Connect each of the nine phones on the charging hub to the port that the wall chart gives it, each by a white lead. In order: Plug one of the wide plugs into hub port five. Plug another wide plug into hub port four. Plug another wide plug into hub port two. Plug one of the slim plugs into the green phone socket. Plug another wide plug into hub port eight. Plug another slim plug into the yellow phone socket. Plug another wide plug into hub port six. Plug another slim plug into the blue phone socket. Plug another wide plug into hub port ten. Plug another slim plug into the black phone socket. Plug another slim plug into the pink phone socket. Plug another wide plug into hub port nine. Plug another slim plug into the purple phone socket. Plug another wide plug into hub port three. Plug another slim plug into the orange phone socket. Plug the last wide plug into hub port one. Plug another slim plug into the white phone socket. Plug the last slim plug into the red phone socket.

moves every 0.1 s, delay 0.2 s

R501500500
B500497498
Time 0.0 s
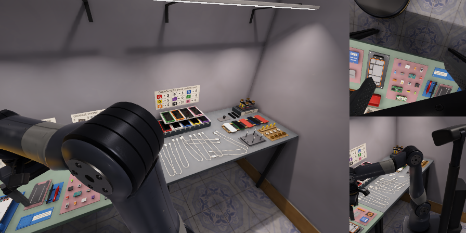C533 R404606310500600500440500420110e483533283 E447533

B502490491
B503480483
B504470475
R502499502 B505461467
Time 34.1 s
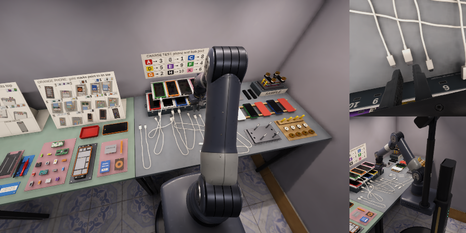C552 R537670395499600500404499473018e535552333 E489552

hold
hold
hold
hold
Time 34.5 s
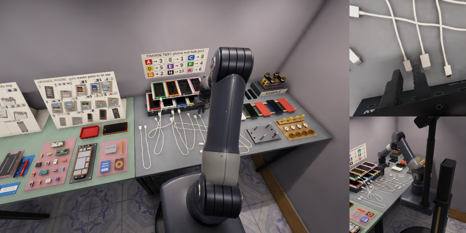C552 R543673393500600500404499473018e539553334 E489552

hold
hold
R499500499
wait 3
R502515500500499500500
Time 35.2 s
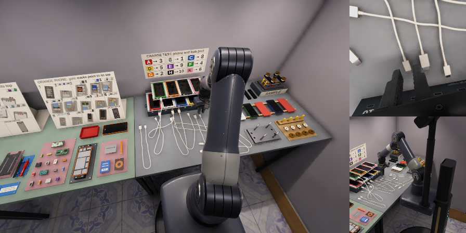C552 R543673393500600500404500473018e539553334 E489552

R503529500
R502527500
R501516500
R501506499
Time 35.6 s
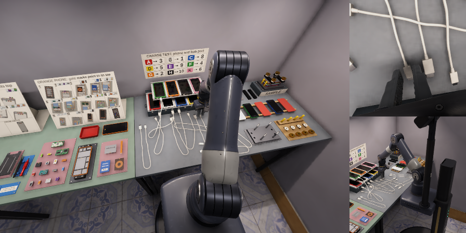C552 R543681393500600499404500472018e539557337 E489552

hold
R500500499
hold
R500500499500500500482
hold
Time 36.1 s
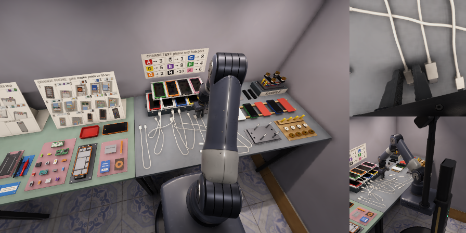C552 R543684394500600500404500472018e540560340 E489552

hold
hold
R499499499
R499494499
R502489500501502500500
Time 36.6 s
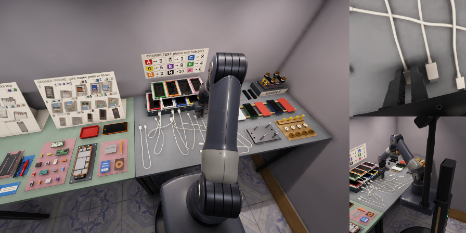C552 R544684394500600500404500472011e540560340 E489552

R512488500501512500500
R521491501500522500500
R520497501500520500500
R515503500500512500500
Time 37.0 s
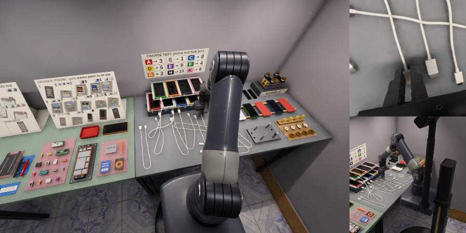C552 R547680394500600500401500484011e542558338 E489552

R508508500500506500500
R504511500
R501507499
R500502499
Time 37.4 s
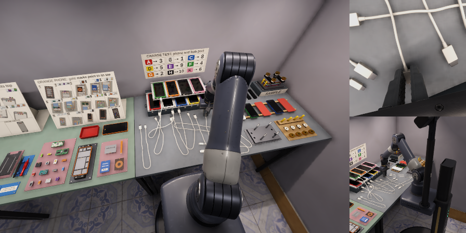C552 R552682394500600500400500501011e545560339 E489552

hold
hold
R500499499500500500512
hold
hold
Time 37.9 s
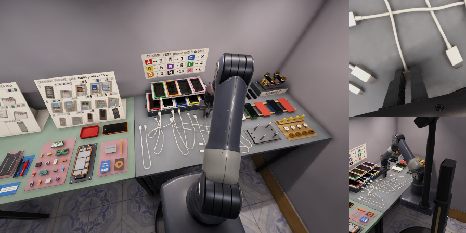C552 R552684394500600500400500501011e545560339 E489552

hold
R500496500
R500491500
R490485497500496500500
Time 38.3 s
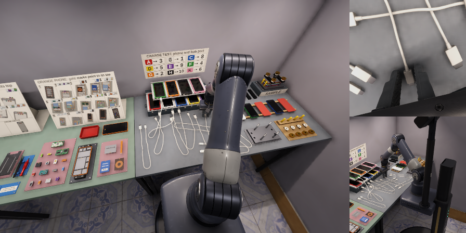C552 R552683394500600500400500501023e545560339 E489552

R472482493500488500500
R461481492500484500500
R460483493500484500500
R471488494500488500500
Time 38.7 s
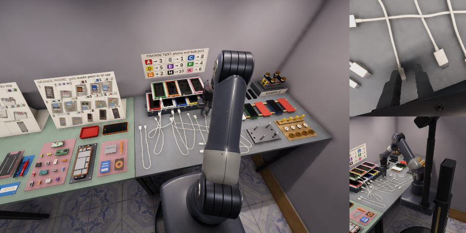C552 R544677393500600500401500489023e538554335 E489552

R488494497500494500500
R498498498
hold
hold
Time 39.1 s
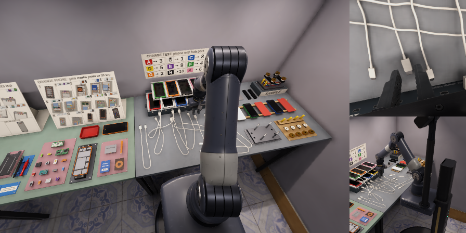C552 R534673391500600500403500475023e534552333 E489552

R502516500
R503530500
R502527500
R501516500
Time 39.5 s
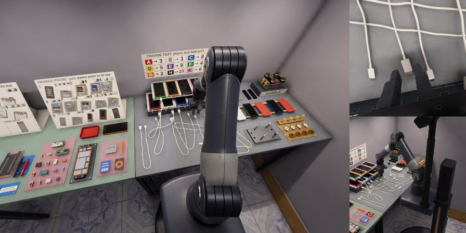C552 R534675391500600500403500475023e534553335 E489552

R501507499
hold
hold
R500500499500500500477
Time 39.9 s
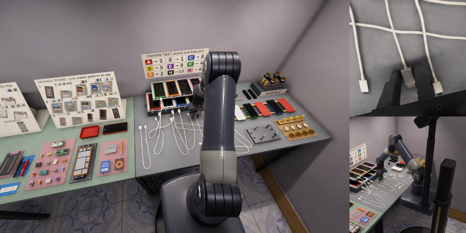C552 R535684391500600500403500475023e535558339 E489552

hold
R500500499
hold
R500497499
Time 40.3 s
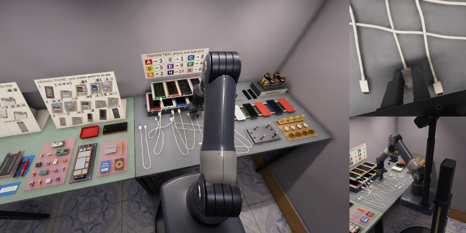C552 R535684391500600500403500475015e535558339 E489552

R500491499
R504487505500501500500
R510488514500503500500
R514491520500503500500
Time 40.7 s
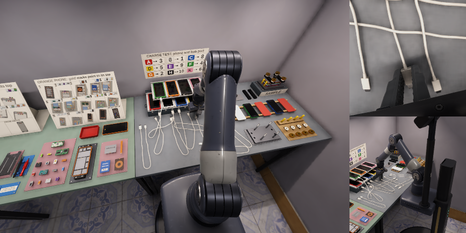C552 R536681392500600500403500476015e535557338 E489552

R514493520500503500500
R510495514
R505498505
hold
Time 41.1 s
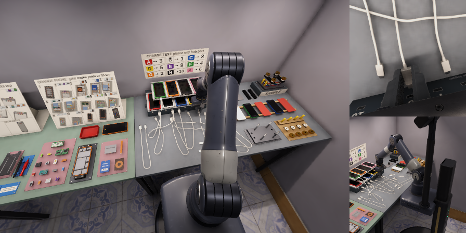C552 R541678400500600500402500480015e537559339 E489552

R500499499
hold
R500499501
R499499503
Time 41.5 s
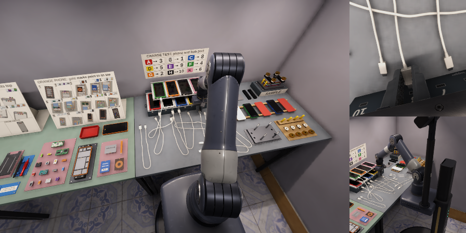C552 R541678400500600500402500480015e538560340 E489552

R499500504
R499500505
R499499506
R499499507
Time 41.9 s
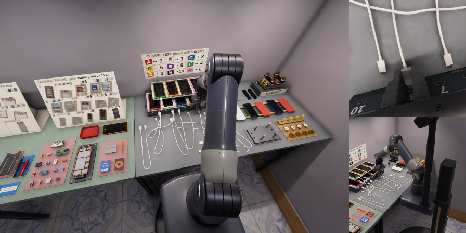C552 R541678402500600500402500480015e538561340 E489552

R498499510
R498499511
R498500510
hold
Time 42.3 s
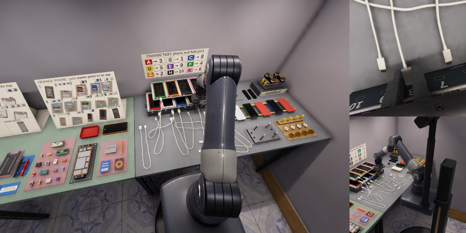C552 R540678405501600498402500480015e537563342 E489552

R499500506
hold
hold
hold
hold
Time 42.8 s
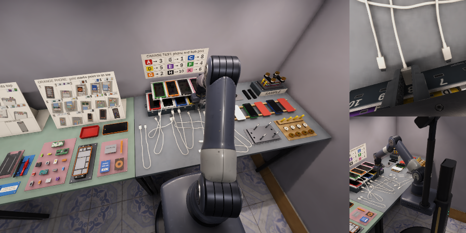C552 R540678405500600498402500480015e537563343 E489552

R499500502
R500500499
R500499498
R500499498
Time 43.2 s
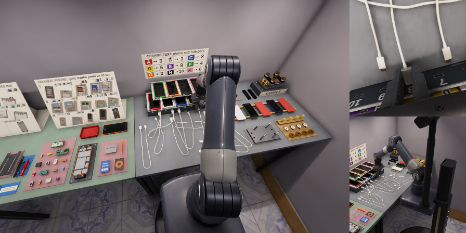C552 R540678405500600500402500480015e537563342 E489552

hold
hold
R500499498500500500510
R500499498500500500508
hold
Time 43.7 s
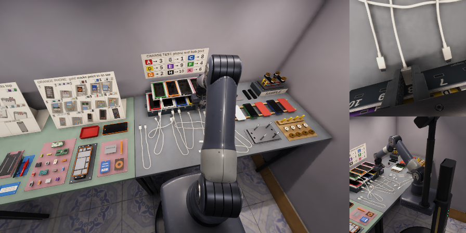C552 R540678405500600500402500480015e537562341 E489552

hold
R498495498
R493486497500499501500
R485484494
